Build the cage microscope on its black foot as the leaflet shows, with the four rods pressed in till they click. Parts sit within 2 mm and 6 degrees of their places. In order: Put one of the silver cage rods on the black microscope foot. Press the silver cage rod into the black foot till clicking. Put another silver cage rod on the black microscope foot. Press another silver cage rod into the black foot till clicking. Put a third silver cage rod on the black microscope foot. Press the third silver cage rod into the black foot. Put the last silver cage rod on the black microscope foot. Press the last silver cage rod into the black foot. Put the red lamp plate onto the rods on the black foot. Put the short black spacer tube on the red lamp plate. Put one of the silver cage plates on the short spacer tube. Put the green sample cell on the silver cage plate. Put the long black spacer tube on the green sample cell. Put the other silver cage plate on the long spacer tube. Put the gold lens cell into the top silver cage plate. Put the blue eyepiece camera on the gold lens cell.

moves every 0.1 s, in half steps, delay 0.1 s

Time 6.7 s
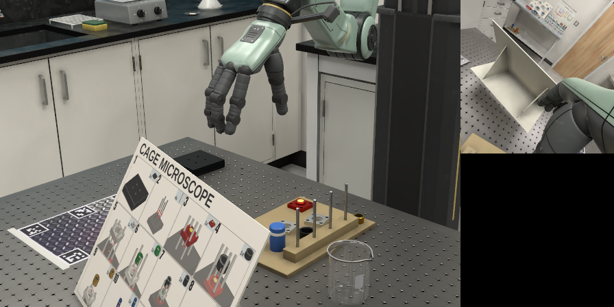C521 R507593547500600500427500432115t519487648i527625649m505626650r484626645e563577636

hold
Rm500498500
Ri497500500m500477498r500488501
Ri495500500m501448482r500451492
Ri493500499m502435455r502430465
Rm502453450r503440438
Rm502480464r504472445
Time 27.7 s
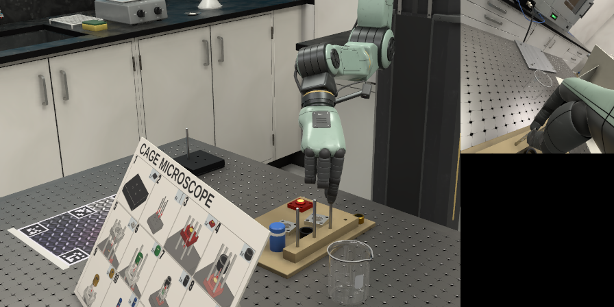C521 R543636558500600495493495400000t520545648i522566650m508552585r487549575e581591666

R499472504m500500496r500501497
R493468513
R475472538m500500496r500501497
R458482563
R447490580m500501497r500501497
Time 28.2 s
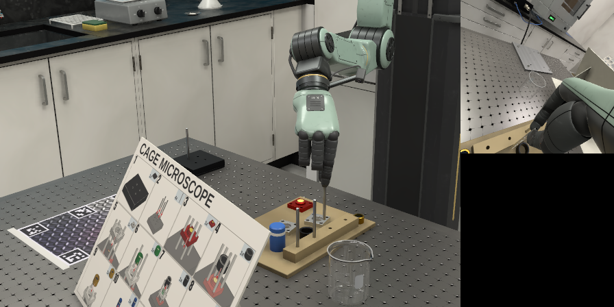C521 R539629564500600495493495400000t520545648i522566650m508552579r487550570e581591668

R445494587
R445496587
R444498586m500501499r500501499
R442498587
R441500588
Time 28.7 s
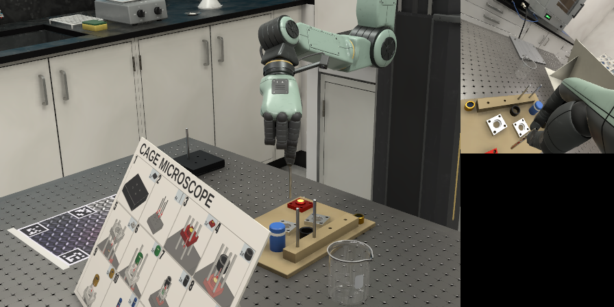C521 R523627588500600494493494400000t520545648i522566650m508554576r487551568e583592676

R442500587
R444500588
R444502588
R442502587
R442502587
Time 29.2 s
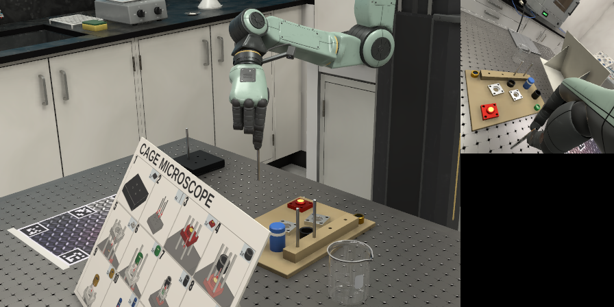C521 R508627612500600494493494400000t520545648i522566650m508554576r487552568e582592679

R442502587
R441502588
R442502587
R442502587
R442502587
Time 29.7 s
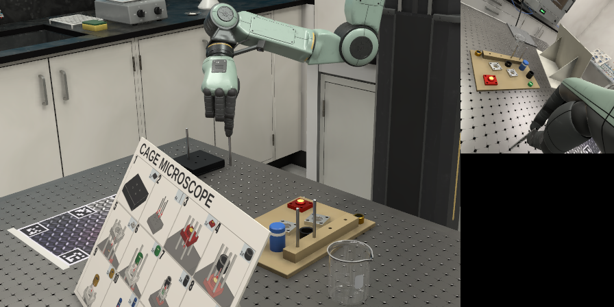C521 R492628636500600494493494400000t519545648i522566650m508554576r487552568e573591681

R441502588
R442502587
R445502584
R450502577
R463500556
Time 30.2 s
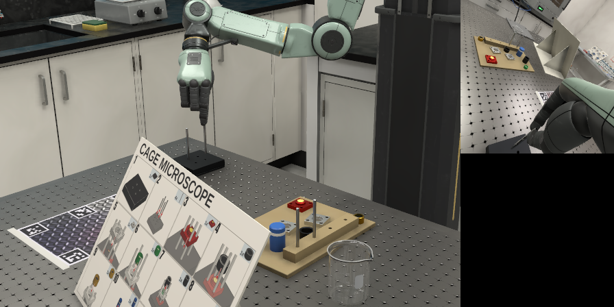C521 R476629660500600494493494400000t519545648i522566650m508554576r487552568e559588685

R477500534
R490500515
hold
R500500500
hold
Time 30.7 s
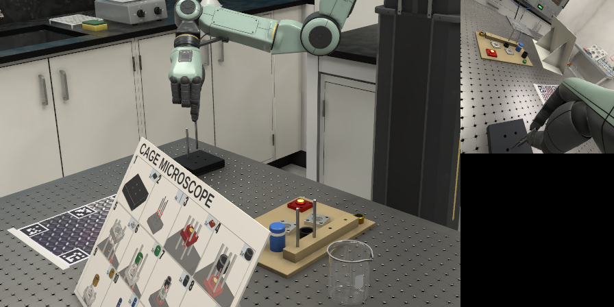C521 R472629666500600495493495400000t519545648i522566650m508554576r487552568e553585688

R500500500500502500500
R500504503501502496500
R500510503501500493500
R499512501
R500514500
